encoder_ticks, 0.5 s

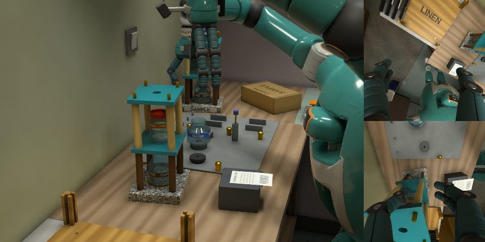R joints 114 91 -80 107 -66 92 68, 431 -311 290, 6 8 -100, -90 43 -2, 48, tips 0 -37 146, 12 27 146, -12 29 147. L joints 137 55 -86 62 -60 115 -49, 492 187 468, 0 0 -100, 0 -100 0, 126, tips 0 75 145, 12 -74 147, -12 -74 147. Torso joints 463. Base. Camera 671 1088 703, -14 -93 -34, -99 16 -1
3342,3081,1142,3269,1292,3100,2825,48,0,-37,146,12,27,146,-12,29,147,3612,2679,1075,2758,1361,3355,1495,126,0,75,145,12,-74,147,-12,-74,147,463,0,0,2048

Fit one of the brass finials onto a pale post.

3247,3170,1121,3420,1247,2966,2867,9,0,-17,143,12,13,143,-12,14,144,3612,2679,1075,2758,1361,3355,1495,126,0,75,145,12,-74,147,-12,-74,147,463,0,0,2048
